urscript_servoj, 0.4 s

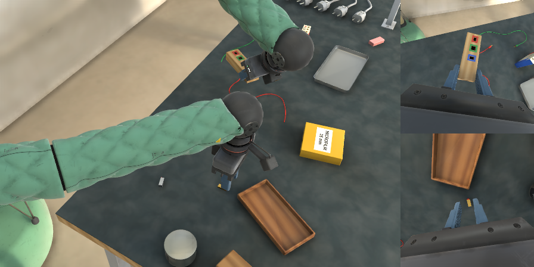R joints 85 -1 -90 51 87 -88 -126, 955 174 43, -3 0 -100, -4 -100 0, 28. L joints 105 34 -125 64 104 -111 -14, 889 447 127, -52 39 -77, 60 80 0, 36. Torso joints 583. Camera 1133 -367 811, -29 61 -74, 90 44 2
servoj([1.4889, -0.0145, -1.5627, 0.8841, 1.5154, -1.5320, -2.1976]) # right
rq_move(191) # right
servoj([1.8323, 0.5923, -2.1741, 1.1215, 1.8064, -1.9428, -0.2472]) # left
rq_move(173) # left
set_torso([0.583])

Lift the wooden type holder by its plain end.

servoj([1.4858, -0.0134, -1.5633, 0.8853, 1.5133, -1.5297, -2.1974]) # right
servoj([1.8329, 0.5922, -2.1731, 1.1240, 1.8071, -1.9446, -0.2444]) # left
rq_move(255) # left
